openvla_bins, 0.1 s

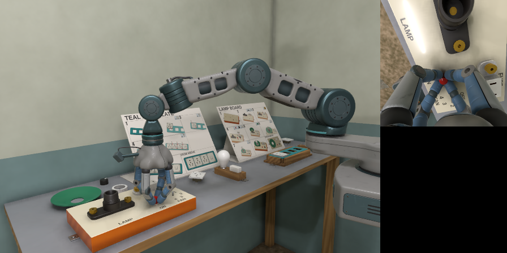R -102 205 759, 2 99 15, 33 -15 93, 13, tips 0 -16 156, 16 0 156, 0 16 156, -16 0 156. Base. Camera 374, -2 -99 -15

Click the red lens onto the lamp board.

128 125 128 128 128 128 1 128 128 128 128 128 128 128 128 128 128 128 128 128 128 128
